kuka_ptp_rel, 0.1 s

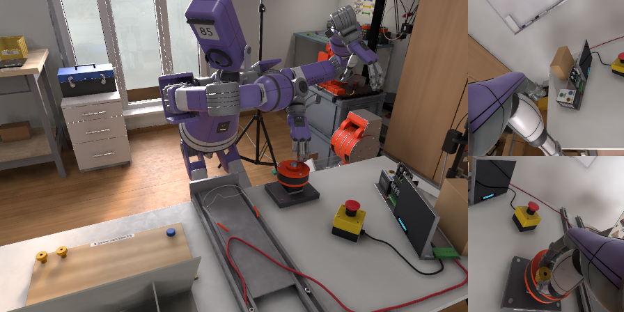R joints 141 -5 -93 103 76 -105 128, 430 123 134, 1 1 -100, 92 -39 0, 20, tips 12 28 124, 24 63 125, 7 64 125, -10 41 58. L joints 154 82 -64 119 89 -115 51, 380 372 335, 0 0 -100, -94 -34 0, 96, tips 15 12 123, 21 -106 124, 4 -106 125, -13 -107 122. Torso joints 295. Base. Camera 1212 -469 688, -79 35 -50, 41 91 -1

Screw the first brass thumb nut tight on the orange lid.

R: PTP_REL {A1 -0.19, A2 3.76, A3 0.24, A4 4.83, A5 -3.91, A6 5.34, A7 -9.24}
R: GRIP(22.0)
R: SET_thumb({thumb_x 0.4, thumb_y -1.7, thumb_z 0.0})
R: SET_middle({middle_x 0.1, middle_y 1.8, middle_z 0.3})
L: PTP_REL {A1 0.00, A2 -0.05, A3 -0.01, A4 0.00, A5 -0.01, A6 -0.01, A7 0.04}
